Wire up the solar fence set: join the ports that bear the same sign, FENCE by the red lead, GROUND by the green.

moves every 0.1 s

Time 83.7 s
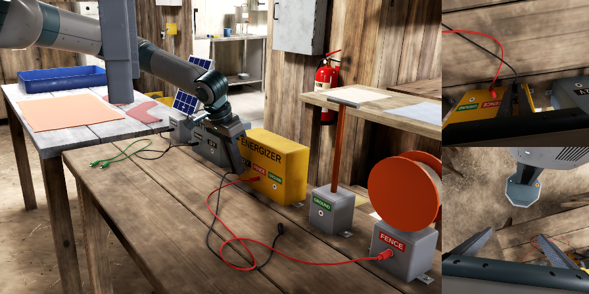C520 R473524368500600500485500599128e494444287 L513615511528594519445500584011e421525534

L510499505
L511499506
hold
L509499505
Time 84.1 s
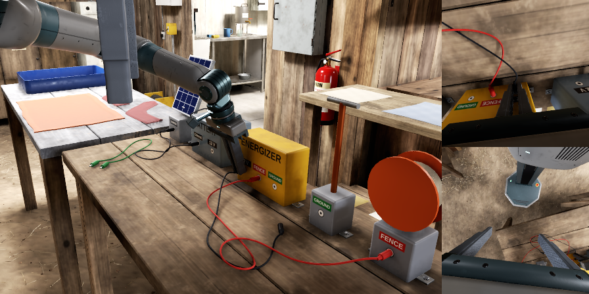C520 R472524368500600500485500599128e494444287 L514614512526595518445499584011e423525533

L509499505501500497500
hold
hold
L504499502
L500499499
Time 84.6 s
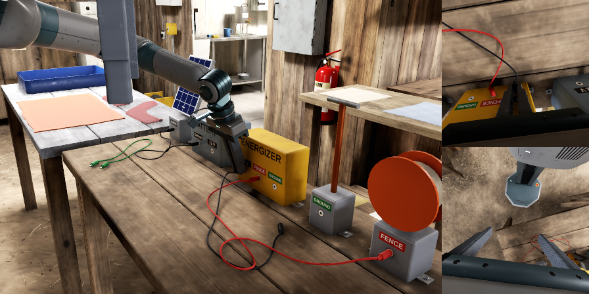C520 R472524368500600500485500599128e494444287 L514614512526595518446500584011e423525533

L500499498
L500499498501500498517
hold
hold
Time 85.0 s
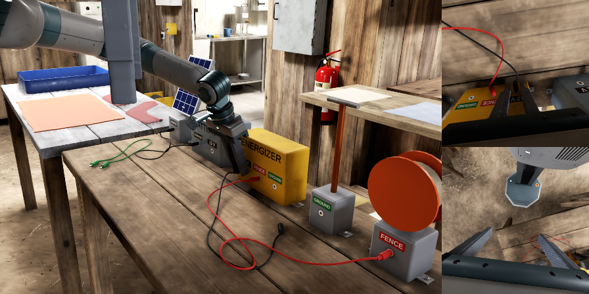C520 R473524368500600500485500599128e494444287 L515615512528594519446500584028e422525534

hold
L497496497
L494488491
L491479482500497500500
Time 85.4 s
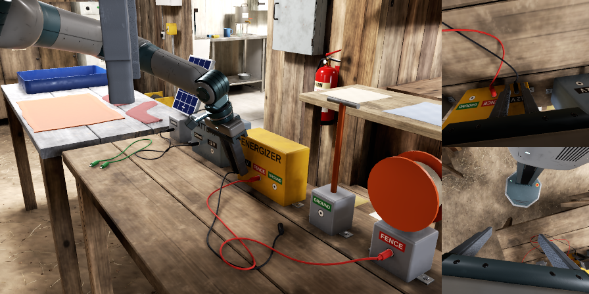C520 R473524368500600500485500599128e494444287 L514614511529594519446500584028e421525534

L494473467500490500500e515496496
L501474453500481500500
L512481441500474500500
L522488436500471500500
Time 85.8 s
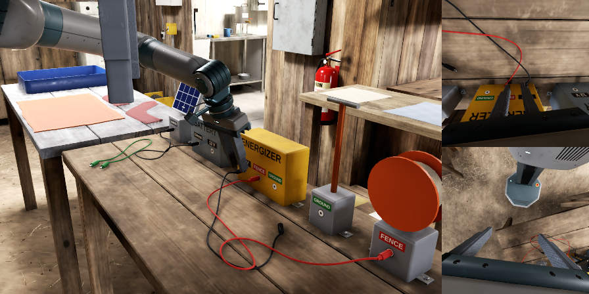C520 R473524368500600500485500599128e494443287 L514605497525594523431500572028e430526531

L528495433500470500500e575522454
L530498433500469500500
L530499434500469500500
L530500434500469500500
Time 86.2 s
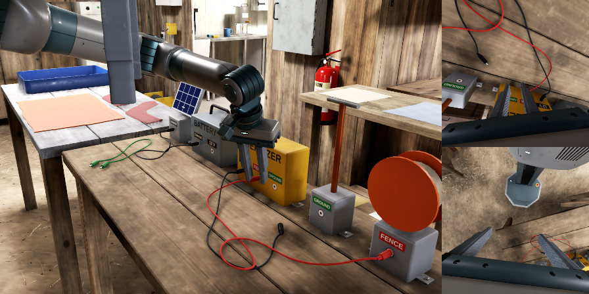C520 R473524368500600500485500599128e494443287 L523605477516594530412500547028e454533514

L527503438500471500500
L524506444501474500500e548515439
L518512457501481500500
L513515469500487499500
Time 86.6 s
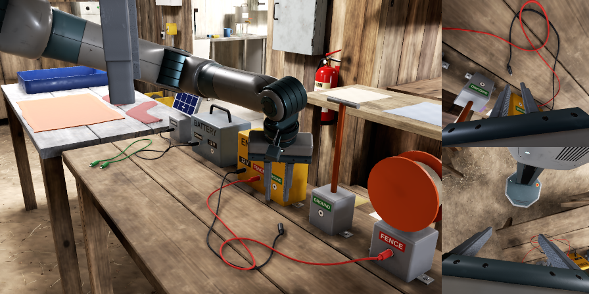C520 R473524368500600500485500599128e494443287 L533607455504594534401499512028e472539494

L506512484500493499500
L502506493
hold
hold
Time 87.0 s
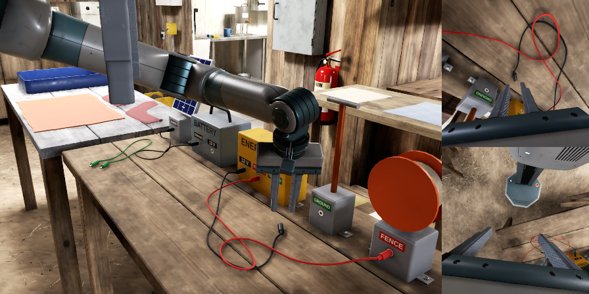C520 R473524368500600500485500599128e494443287 L535610451502594534400500506028e474542489

hold
L499510500
L499521500
L498529500
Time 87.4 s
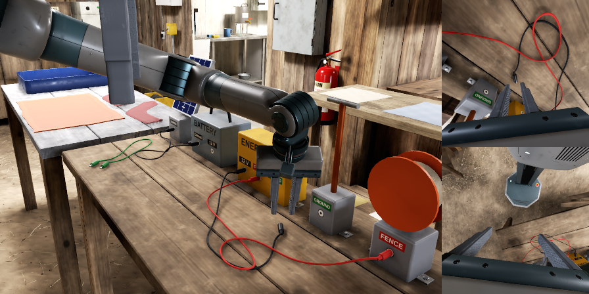C520 R473524368500600500485500599128e494443287 L535613451502594534400500506028e474543488

L499528500
L499523500
L499518499
L499511499
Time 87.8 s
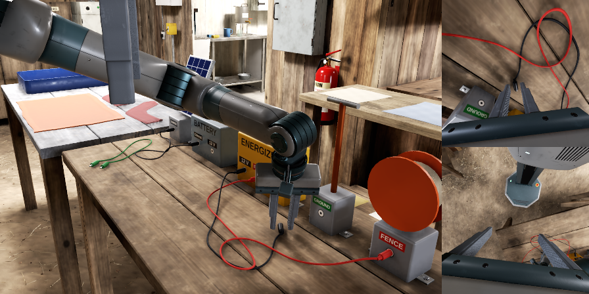C520 R473524368500600500485500599128e494443287 L535622451502594534400500506028e473548486

L499505500
L499502500
L499500500
hold
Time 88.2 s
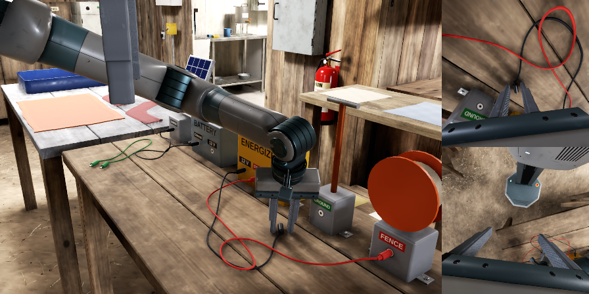C520 R473524368500600500485500599128e494443287 L535624451502594534400500506028e472548486

L499499500500500500472
Le503497498
hold
hold
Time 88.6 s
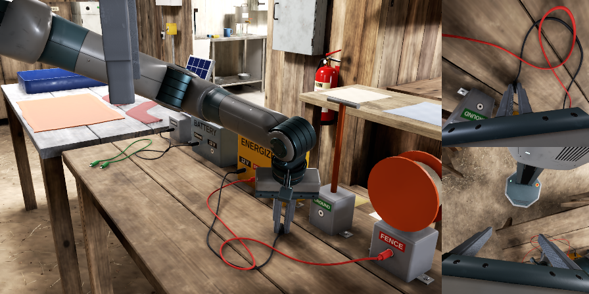C520 R473524368500600500485500599128e494443287 L535624451502594534400500506011e473548486

hold
hold
L497484503500502500500
L494470508500505500500
L486459522500509500500
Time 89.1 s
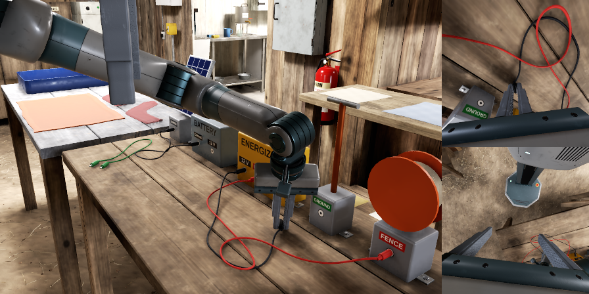C520 R473524368500600500485500599128e494443287 L535620452503594534400500508011e472546488

L475460536500513500500e476476547
L465470552500516500500e462476559
L459482561500518501500e450478563
L456492566500518501500e441481561
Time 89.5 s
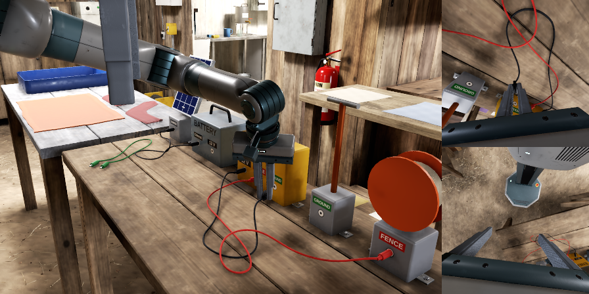C520 R473524368500600500485500599128e494443287 L527610465509594533403501523011e460538507

L455497567500518501500e434480558
L455499567500518501500e430478553
L455499567500519501500e426476548
L455499566500519500500e424473542
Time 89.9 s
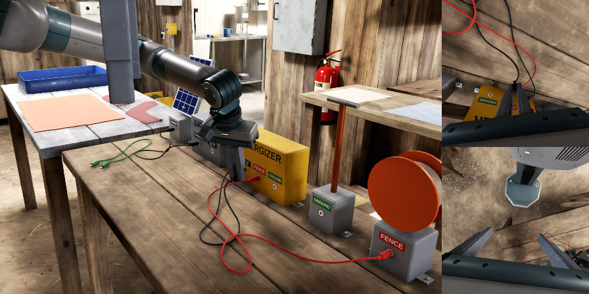C520 R473524368500600500485500599128e494443287 L509609491516594530412500547011e436530527

L455499566500519500500
L455499566500518500500
L455499566500518500500
L456499567500518500500
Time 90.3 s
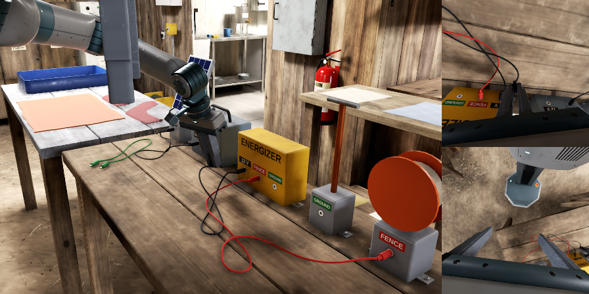C520 R473524368500600500485500599128e494443287 L494609514522594525424500565011e409520538

L459500567501518500500
L468504565501518500500
L479508561501516500500
L495511550500512500500
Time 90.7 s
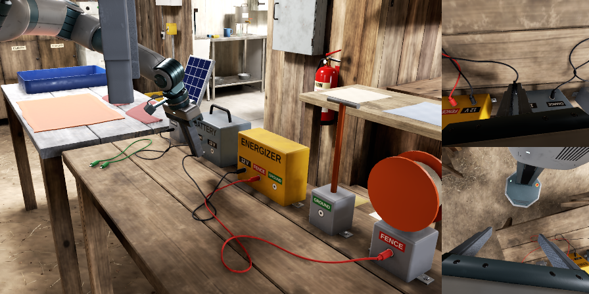C520 R473524368500600500485500599128e494444287 L482611537527594520440500580011e389510540

L506512536500507500500
L509509519501504500500
L506504508
hold
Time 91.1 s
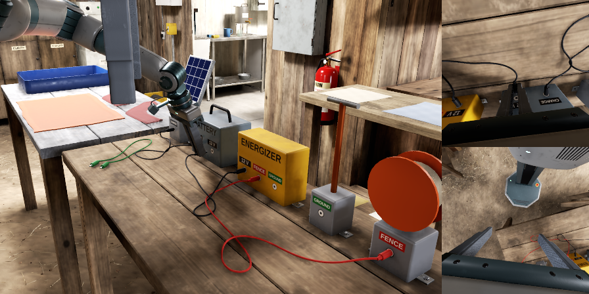C520 R473524368500600500485500599128e494444287 L484615547528594519446500584011e390511540

hold
hold
hold
hold
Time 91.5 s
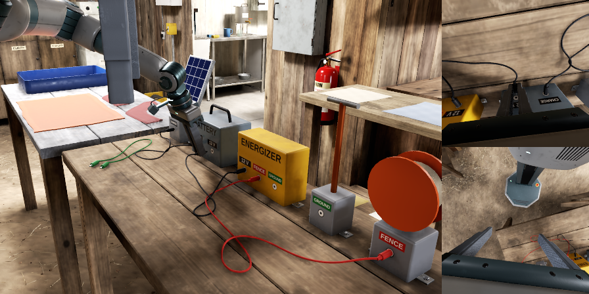C520 R473524368500600500485500599128e494444287 L484614547529594519446500584011e390511540

L500499498
hold
hold
hold
L503498500
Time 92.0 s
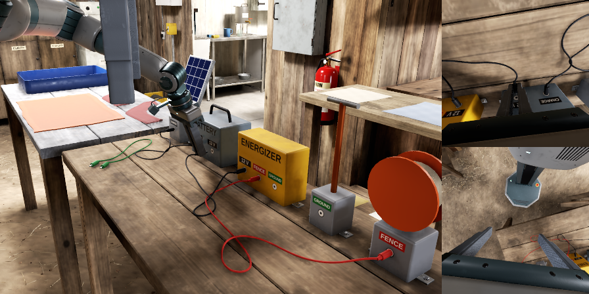C520 R473524368500600500485500599128e494444287 L484614547528594519446500584011e390511540

L507498501
L509498502
L507498502
L505499502
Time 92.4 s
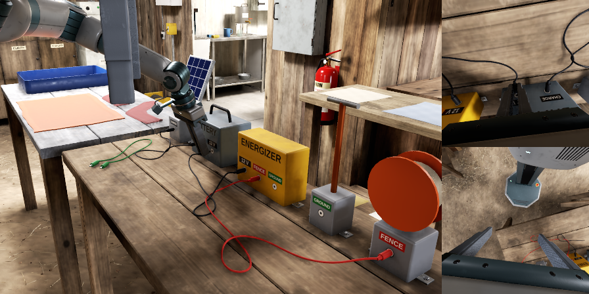C520 R473524368500600500485500599128e494444287 L487614548528594519446500584011e392512540

L504499502
L505499503
L506498504
L508498504
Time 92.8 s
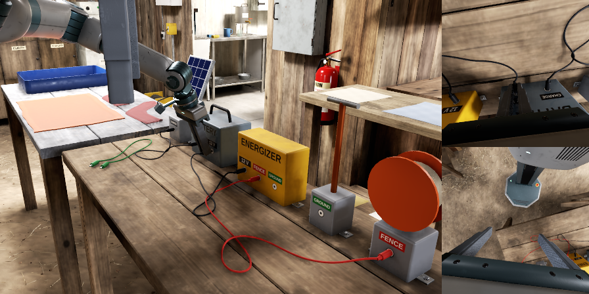C520 R473524368500600500485500599128e494444287 L489614549528594519446500584011e393513540

L510498505500500499500
L511498506
L512498507
L512499507
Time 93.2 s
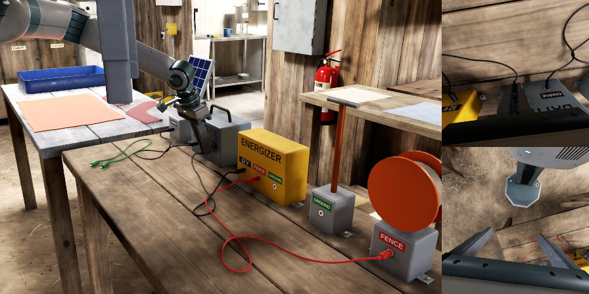C520 R472524368500600500485500599128e494444287 L489614549527595517446500584011e395514540

hold
hold
hold
L504498502
L500498499
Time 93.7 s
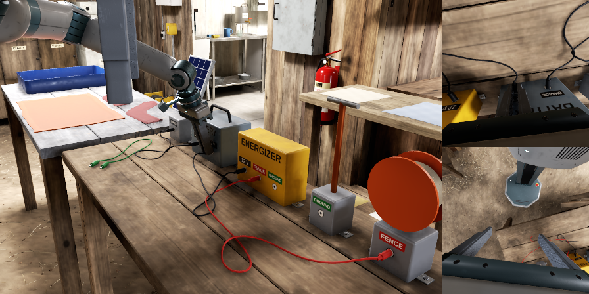C520 R472524368500600500485500599128e494444287 L490614550526595517446500584011e396514540

L500498498
L500498498501500498517
hold
hold
